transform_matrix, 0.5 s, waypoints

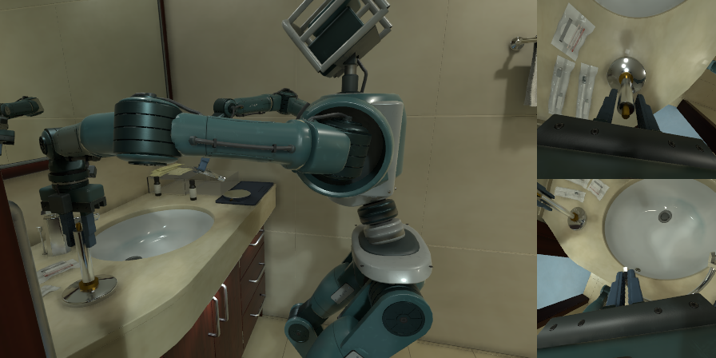R 472 -108 208, 27 41 -87, 56 -80 -21, 7. L 581 278 127, 0 0 -100, -100 -8 0, 32. Base. Camera 57 767 406, 21 -94 -25, -98 -22 -2
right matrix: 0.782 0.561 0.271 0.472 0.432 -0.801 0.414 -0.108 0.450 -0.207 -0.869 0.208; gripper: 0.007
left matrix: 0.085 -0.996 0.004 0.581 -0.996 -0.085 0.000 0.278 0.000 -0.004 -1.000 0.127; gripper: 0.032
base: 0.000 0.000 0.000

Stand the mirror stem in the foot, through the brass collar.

right matrix: 0.599 0.722 0.346 0.458 0.501 -0.675 0.541 0.025 0.624 -0.150 -0.766 0.253; gripper: 0.000
left matrix: 0.956 -0.294 0.008 0.581 -0.294 -0.956 0.003 0.278 0.007 -0.005 -1.000 0.127
